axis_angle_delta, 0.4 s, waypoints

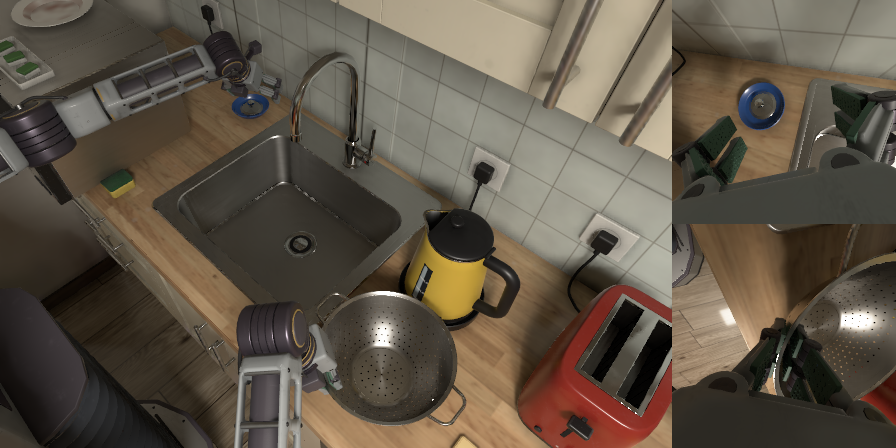R 486 -378 274, 27 -15 -95, 83 -46 31, 9. L 904 285 297, 51 28 -81, 48 -88 0, 112. Camera 282 -586 1061, 45 42 -79, 69 -73 1

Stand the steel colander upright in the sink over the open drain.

right position: -0.4 1.5 3.9; rotation: -0.46 -0.89 -0.02 0.7; gripper: 0.1
left position: 0.0 0.0 -0.1
